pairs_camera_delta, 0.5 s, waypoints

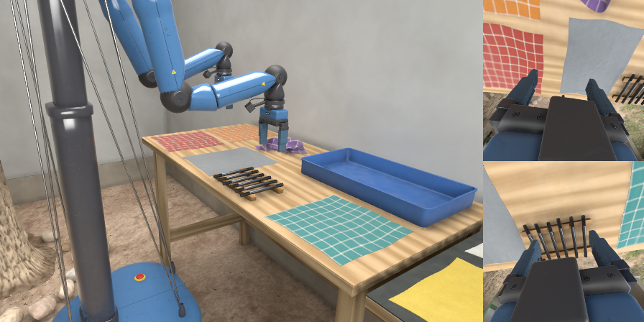R 104 -57 1198, -2 95 32, 54 28 -79, 93. L -77 -248 1547, -2 95 32, 48 29 -83, 94. Base. Camera 478, 1 -95 -32

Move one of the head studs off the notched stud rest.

R: position x=-54 y=+6 z=+33 rotation rx=-0.1 ry=-0.3 rz=-0.2 grip=-41 | L: position x=-26 y=+19 z=+11 rotation rx=-0.3 ry=+16.7 rz=+5.7 grip=-14 | base forward=+0 left=+0 turn_left=+0.0
